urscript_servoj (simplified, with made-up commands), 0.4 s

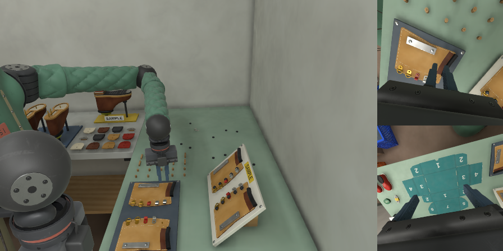R joints 6 105 1 122 106 -87 31, 548 -540 324, 0 0 -100, 0 100 0, 110. L joints 78 43 -92 124 77 -87 2, 603 94 68, 0 0 -100, 98 18 0, 15. Torso joints 635. Base. Camera 734 -809 707, -3 90 -43, 100 1 -4
right: servoj([0.1008, 1.8326, 0.0120, 2.1327, 1.8486, -1.5242, 0.5446])
right: rq_move(0)
left: servoj([1.3667, 0.7475, -1.6030, 2.1566, 1.3399, -1.5112, 0.0296])
left: rq_move(219)
set_torso([0.635])
set_base([0.000, 0.000, 0.0000])

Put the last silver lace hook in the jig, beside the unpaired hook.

right: servoj([0.1015, 1.8314, 0.0103, 2.1297, 1.8481, -1.5252, 0.5415])
left: servoj([1.3644, 0.9586, -1.5863, 2.1362, 1.3632, -1.4775, 0.0540])
set_base([0.000, 0.000, 0.0001])
